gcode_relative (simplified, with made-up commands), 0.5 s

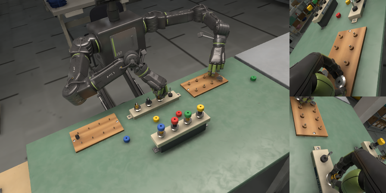R 479 -46 61, -1 0 -100, 78 62 -1, 6, tips 15 36 124, 24 57 125, 6 58 125, -10 43 56, -22 42 50. L 485 302 25, 1 -1 -100, -62 79 -1, 25, tips 15 -26 124, 24 -65 126, 6 -66 125, -10 -40 64, -21 -39 57. Base. Camera 1113 -468 743, -65 35 -67, 55 83 -10

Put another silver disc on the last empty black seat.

T1 G91 G1 X0.3 Y0.3 Z3.3 A-0.1 B0.1 C-0.5 S10.6
T1 M100 (thumb) -3.5 -18.7 5.3
T1 M100 (index) 2.3 12.6 3.9
T1 M100 (middle) 0.5 10.8 4.0
T2 G91 G1 X-0.4 Y0.2 Z15.6 A0.0 B0.0 C0.0 S10.1
T2 M100 (thumb) 0.0 -1.2 -0.3
T2 M100 (index) -0.2 0.9 -0.2
T2 M100 (ring) 0.1 0.1 -3.9
T2 M100 (little) 0.5 -1.0 -2.7
